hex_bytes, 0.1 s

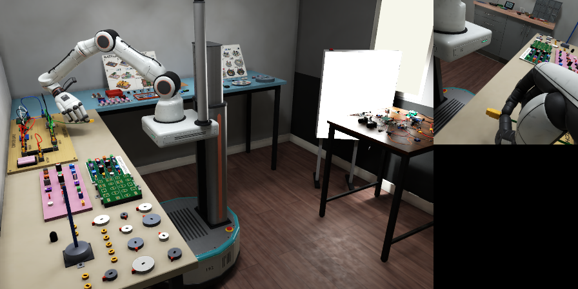R -699 606 1762, 38 92 12, 58 -14 -80, 0, tips 24 56 155, 26 76 157, 10 64 89, -15 61 80, -31 59 72. Base. Camera 1516, -1 39 92, 100 2 0

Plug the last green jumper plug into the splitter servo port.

7DA83D7B983274E89BFFF80080D8008007F37F3800800800800800800800800800800800800
